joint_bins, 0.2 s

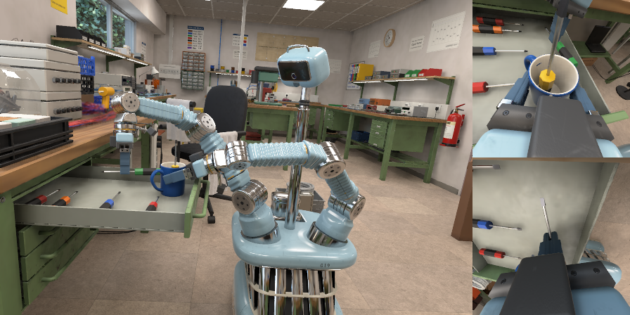R joints -50 -21 -82 66 -28 95 31, 251 -649 54, 20 5 -98, -95 -23 -21, 3. L joints -47 61 31 58 16 36 -57, 296 -482 61, -25 -88 -41, -96 28 0, 77. Torso joints 157. Camera 1245 -346 344, -97 6 -22, 4 100 8

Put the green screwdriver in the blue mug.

104 126 113 105 122 142 125 1 128 128 128 128 128 128 128 182 128
